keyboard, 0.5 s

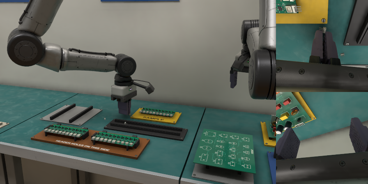R 364 234 868, 8 99 11, -83 0 56, 94. L -49 361 975, 1 100 2, -51 2 -86, 4. Base. Camera 1186, 0 28 96, 100 0 0

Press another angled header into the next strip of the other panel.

L> a14 r8 w16 k1 e33 z2
